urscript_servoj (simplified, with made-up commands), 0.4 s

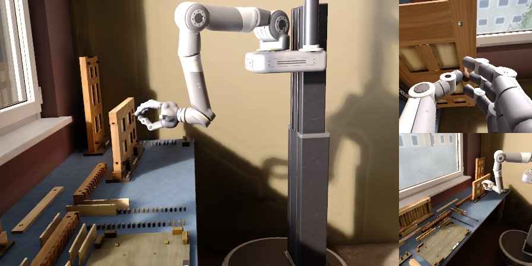R joints -31 79 -10 117 87 -114 64, 623 2 260, 93 -36 0, -5 -12 99, 11, tips 0 -17 176, 30 3 177, 0 17 178, -30 6 177. Torso joints 982. Base. Camera 423 1704 529, -2 -98 -21, -100 3 -4
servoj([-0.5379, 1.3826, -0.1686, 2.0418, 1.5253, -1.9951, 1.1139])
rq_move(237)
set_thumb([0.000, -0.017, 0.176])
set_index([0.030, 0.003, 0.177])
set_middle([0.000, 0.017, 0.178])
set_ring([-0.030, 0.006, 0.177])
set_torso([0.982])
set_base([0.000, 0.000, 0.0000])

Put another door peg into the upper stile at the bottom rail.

servoj([-0.5914, 1.3952, -0.1534, 1.9724, 1.4780, -2.0356, 1.1166])
rq_move(255)
set_thumb([0.000, -0.013, 0.175])
set_index([0.030, 0.002, 0.176])
set_middle([0.000, 0.010, 0.176])
set_ring([-0.030, 0.007, 0.177])
set_base([0.000, 0.000, -0.0001])
